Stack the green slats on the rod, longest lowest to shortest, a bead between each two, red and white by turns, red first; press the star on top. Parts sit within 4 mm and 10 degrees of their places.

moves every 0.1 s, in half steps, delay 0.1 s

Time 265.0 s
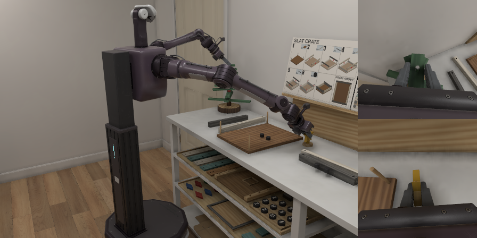C518 R656656641559571539555500417014e545571619 L582588809571571499498500400037e460556808

hold
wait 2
R497482501 L486490501
R497464501 L469478501
R493438505 L446460502
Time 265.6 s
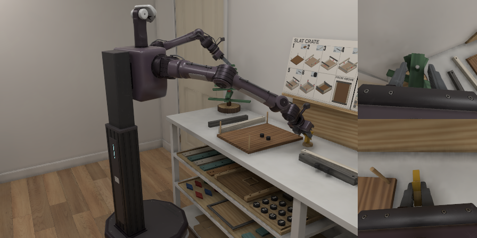C518 R656655641559571539555500417014e544570619 L581587809570571499498500400044e460556808

R485418514500496500500 L425448506498498499500
R472416537502492501500 L413448524499492497500
R461426561500488500500 L409458543498486495500
R454436577500484500500 L409474559499480493500
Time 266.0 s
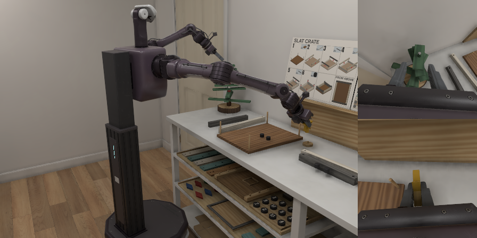C518 R654640644558571541557500418014e539566612 L567577811571570501501500400044e448555816

R451444583500484500500 L412486570500476491500
R450446584500484500500 L415486573501474489500
R450446584500482500500 L413488573501474489500
R450446584501482503500 L411486572503474490500
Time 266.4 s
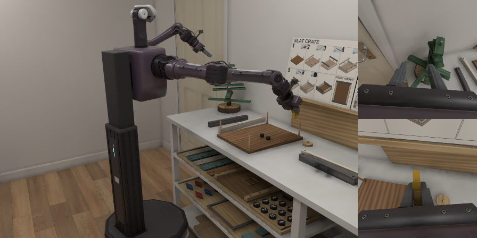C518 R644627662553570547566499425014e534566607 L548573826575565514518500402044e429558823

R450446584501484503500 L410486573502472492500
R448448583500484500500 L412486574503472490500
R449446582500482500500 L412488574503474490500
R449446582500482500500 L410488573505474491500
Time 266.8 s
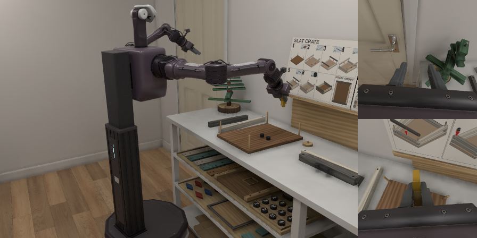C518 R633616680546571553575500434014e534565607 L529570842575558531538500408044e410561825

R450446584500484500500 L410486573505474491500
R450446584500484500500 L410486573505474491500
R449446582502484501500 L409488575505472491500
R449446582502482501500 L410486573507472492500
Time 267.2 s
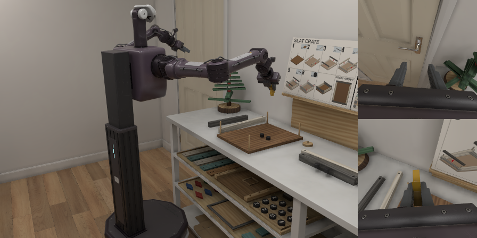C518 R622605699539571558583500444014e537563610 L510567858571552547556500417044e393563822

R449446582500482500500 L411486572507474492500
R449446582500484500500e526470535 L415488569507476492500
R449448582500484500500e526464540 L422490561506476494500
R450446580500484500500 L440492544505482496500
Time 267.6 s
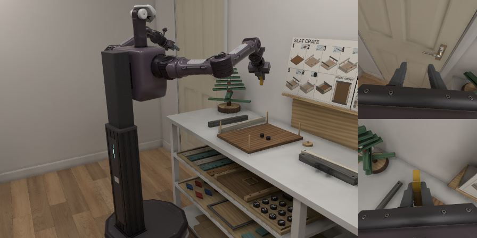C518 R611593717531571563590500456014e542558616 L491565874563545563571500430044e380563817

R450448580500484500500 L464492528504490498500
R453450584501484498500 L481496512
R454452585500484500500
R458456586502486501500
